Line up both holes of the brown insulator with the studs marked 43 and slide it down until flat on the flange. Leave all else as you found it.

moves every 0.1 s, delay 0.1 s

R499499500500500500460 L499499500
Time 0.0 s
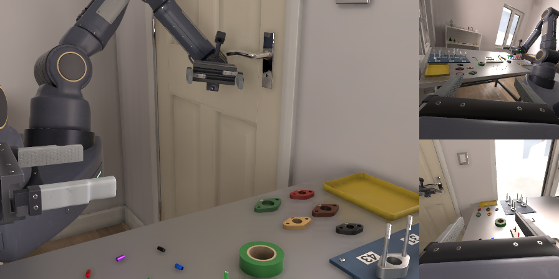C517 R468543367585507552552501415110e405466361 L503542507503507400401489497110e450479560

R503500503500500501460
R510502508499500502460
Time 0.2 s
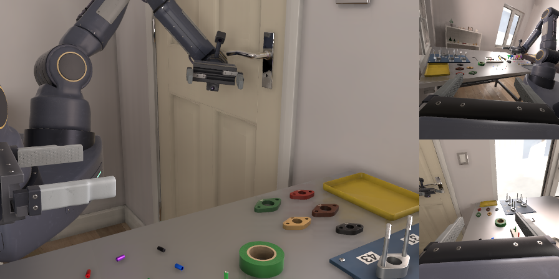C517 R468543367585507552552502415110e405466361 L503542507503507400401489497110e450479560

R520504515497500504500
R530506521496500506460
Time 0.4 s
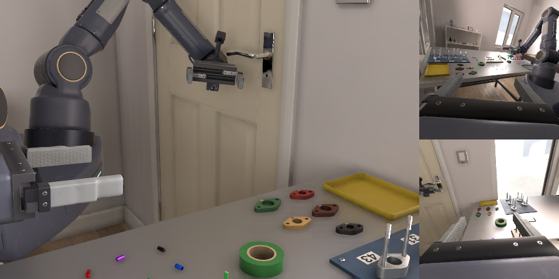C517 R471543369585509552552502415093e405465362 L503542507503507400401489497110e450479560

R537508526494500508460
R541509529493500511472
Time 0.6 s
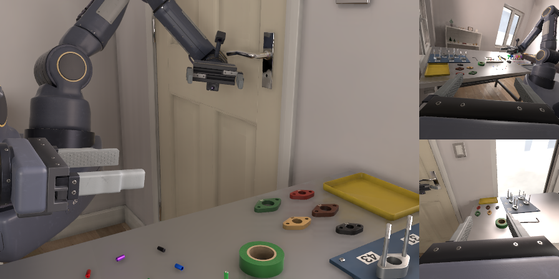C517 R478545374584515552553501415064e406464364 L503542507503507400401489497110e450479560

R543509531492501513500
R544510531492501513500
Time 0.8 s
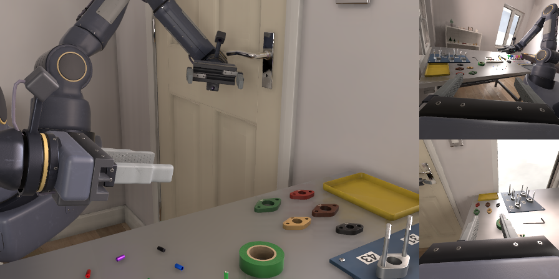C517 R487547380582525551553501415044e408463366 L503542507503507400401489497110e450479560

R543510530492501514500
R543510529491500515500
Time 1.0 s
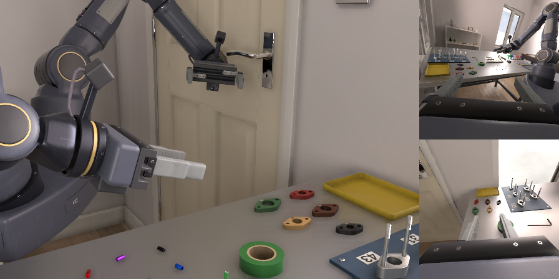C517 R497549387580535549552501415044e410462368 L503542507503507400401489497110e449479560

R542510529490500515500
R543510530490501515500
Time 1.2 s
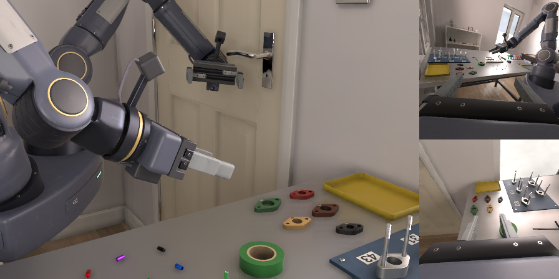C517 R506552393575547547553501415044e412462368 L503542507503507400401489497110e449479560

R540509528492501513500
R536507524493501511500
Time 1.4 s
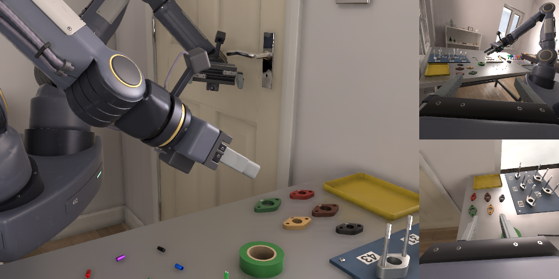C517 R514554399569557543552501415044e418464366 L503542507503507400401489496110e449479560

R534507521493501510500
R535510523493501510500e544500529
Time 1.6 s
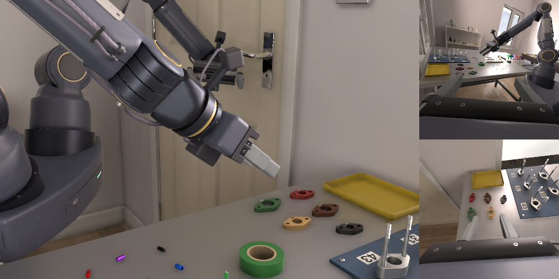C517 R522556404565565540552501415044e425465367 L503542507503507400401489496110e449479560

R537514525493500511500e548502536
R537519526493500511500e550506542
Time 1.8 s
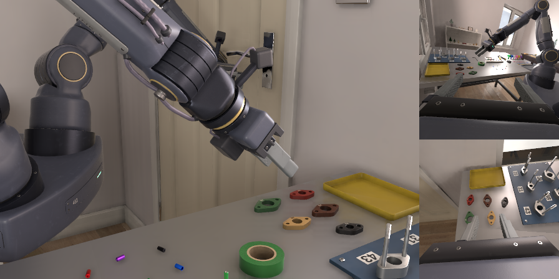C517 R529559409560571537552501414044e434465373 L503542507503507400401489496110e449479560

R537523526493501510500e550511547
R534528524495501508500
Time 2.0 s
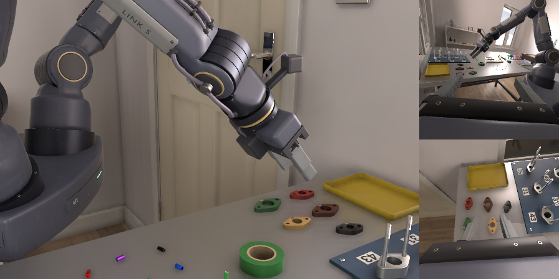C517 R537563414554578533552500415044e444466382 L503542507503507400401489496110e449479560

R529529521497500505500
R521526516498500503500
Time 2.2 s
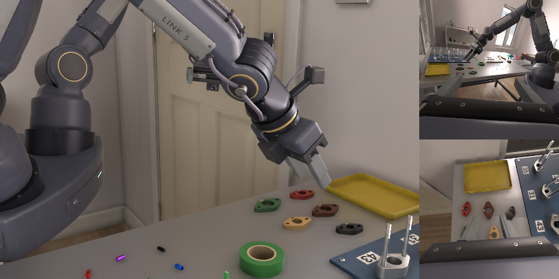C517 R545569419549582530552500414044e454469391 L503542507503507400401489497110e449479560

R513518510
R506510504
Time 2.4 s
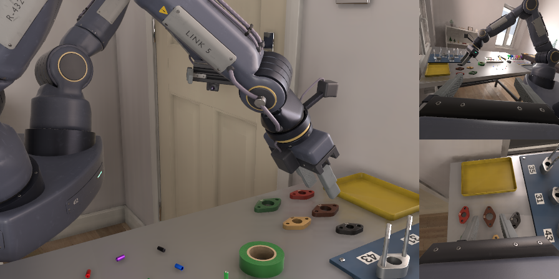C517 R549574423548583529552500414044e461473396 L503542507503507400401489497110e449479560

hold
R499500499
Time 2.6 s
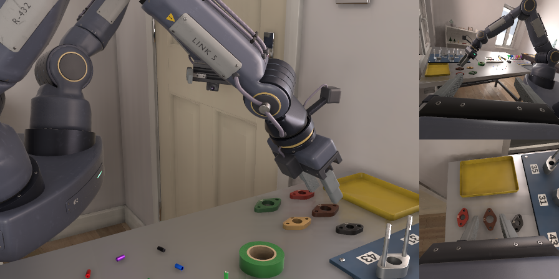C517 R550576423548583529552500414044e463475397 L503542507503507400401489497110e449479560

hold
hold
R499499500
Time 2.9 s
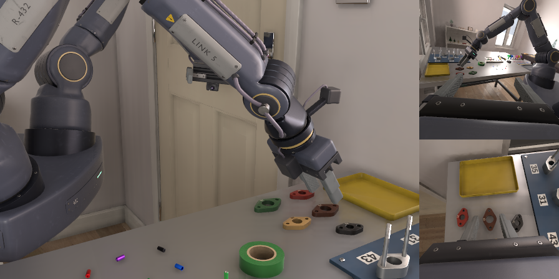C517 R550576423548583529552500414044e463475397 L503542507503507400401489497110e449479560

R500500500
R502504501
R503508501
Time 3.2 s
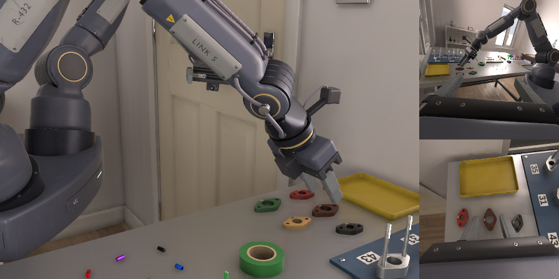C517 R550577423548583529551500414044e463475397 L503542507503507400401489497110e449479560

R503512501
R503514501500501499500
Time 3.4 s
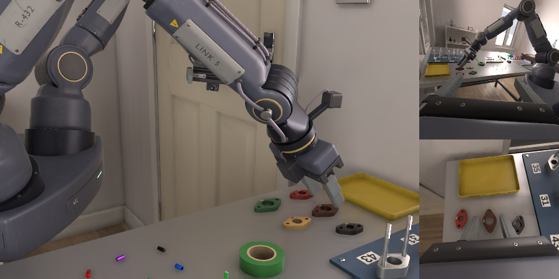C517 R551579424548583529552500414044e465477397 L503542507503507400401489497110e449479560

R501511501
R499507500
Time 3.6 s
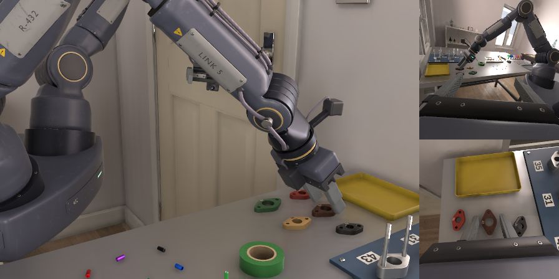C517 R552582424549583529551500414044e467479397 L503542507503507400401489497110e449479560

hold
hold
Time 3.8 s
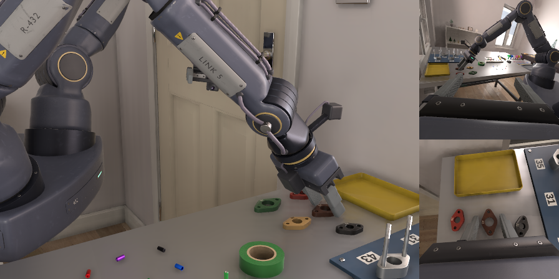C517 R552583424549582528551500414044e467480396 L503542507503507400401489497110e449479560

R499499500500500500480
hold
hold
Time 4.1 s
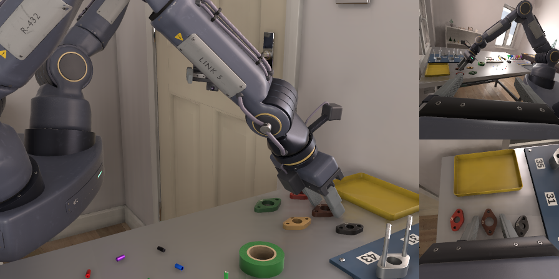C517 R552583424549583528551500414044e467480396 L503542507503507400401489497110e449479560

hold
hold
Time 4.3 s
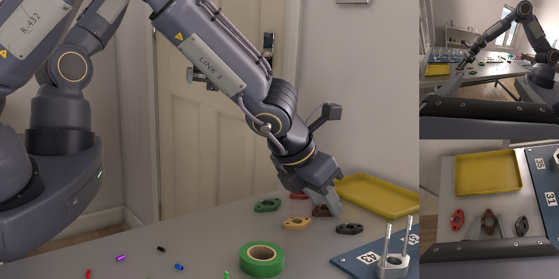C517 R552583424549583528551500414034e467480396 L503542507503507400401489497110e449479560

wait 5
R499499499
hold
hold
R499493498
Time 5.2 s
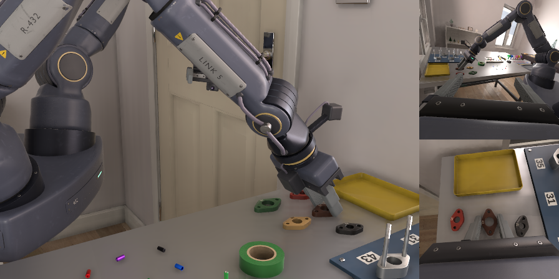C517 R552583424549583528551500414034e467480396 L503542507503507400401489497110e449479560

R499485497
R499474496
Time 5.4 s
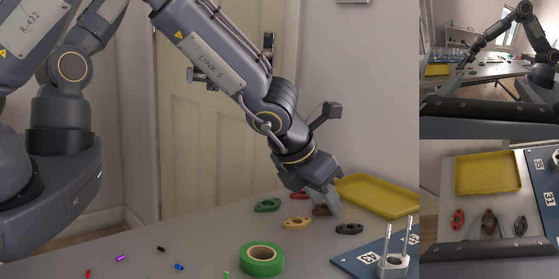C517 R552582424549583528551500414034e467479396 L503542507503507400401489497110e449479560

R499466495
R501459489
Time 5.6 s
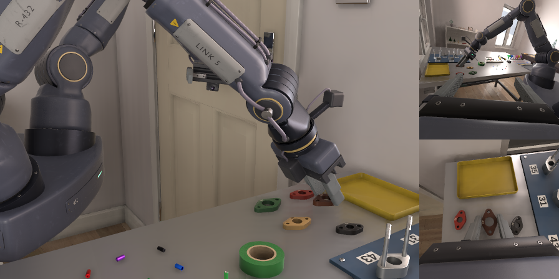C517 R551576423549582528551500414034e465477397 L503542507503507400401489497110e449479560

R502456481500499500500
R503463469
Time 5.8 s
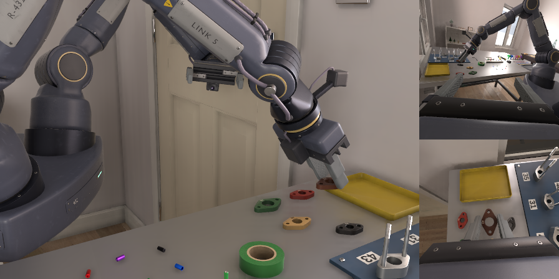C517 R552567420549582528551499414034e461473398 L503542507503507400401489497110e449479560

R504471459
R505483453501499500500
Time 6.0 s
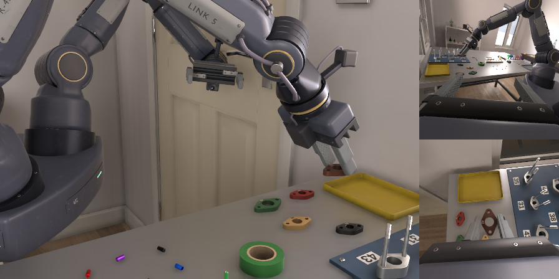C517 R553560413549583529551499414034e457470396 L503542507503507400401489497110e449479560

R505492451
R505498449500499500500
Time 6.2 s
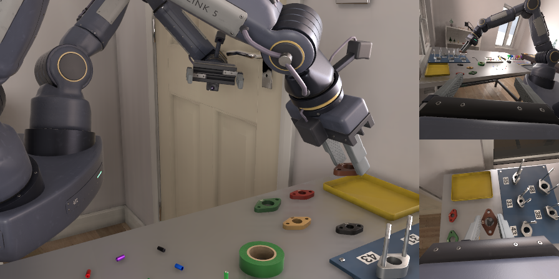C517 R554557404548582530552500415034e456471391 L503542507503507400401489497110e449479560

R505500449
R505503453
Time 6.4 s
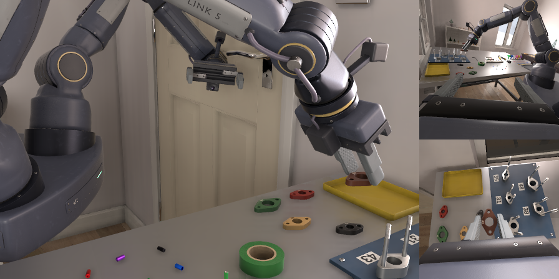C517 R555557393548583530553500415034e457473387 L503542507503507400401489497110e449479560

R504507459
R503508469
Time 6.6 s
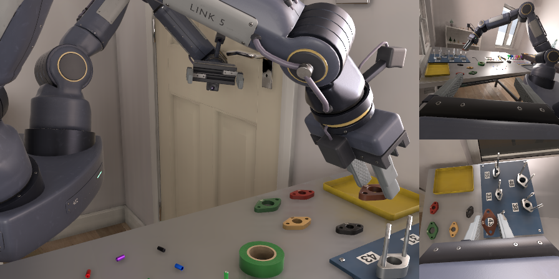C517 R557558383548583530553500415034e458475383 L503542507503507400401489497110e449479560

R502507480
R501505488
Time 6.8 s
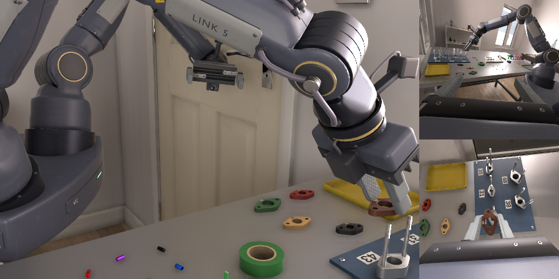C517 R557559378548582530553500415034e460478379 L503542507503507400401489497110e449479560

R500503493
Re501504495
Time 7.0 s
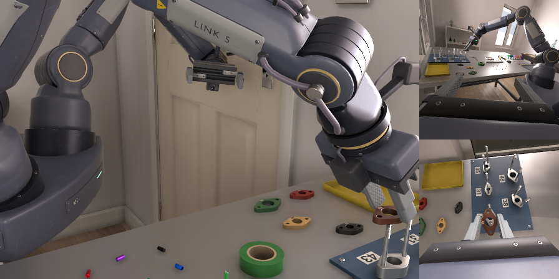C517 R558561375548583530553500415034e461480378 L503542507503507400401489497110e449479560

hold
hold
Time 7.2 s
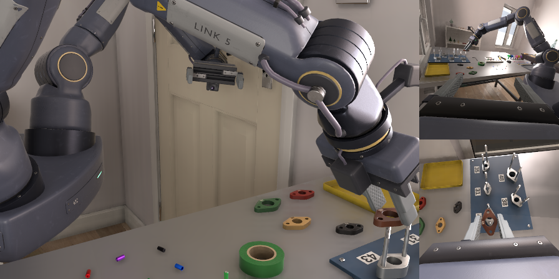C517 R558561375548583530553500415034e461480377 L503542507503507400401489497110e449479560

hold
hold
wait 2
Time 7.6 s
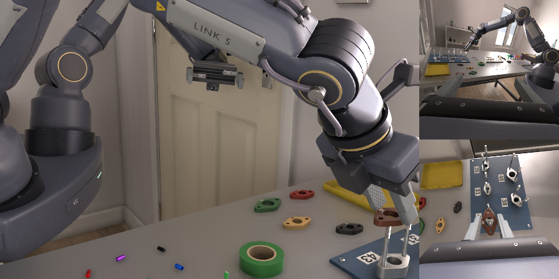C517 R558561375548583530553500415034e460480377 L503542507503507400401489497110e449479560

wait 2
R504500504500501500500
R509500508500503500500
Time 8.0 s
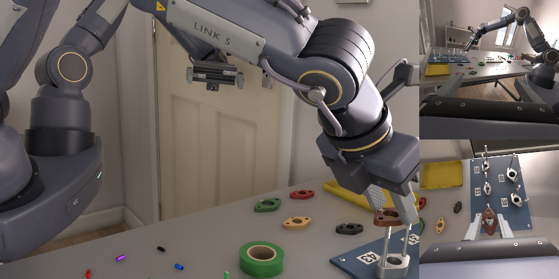C517 R558561375548583530552500415034e460480377 L503542507503507400401489497110e449479560

R511501508500504500500
R508501505500504500500
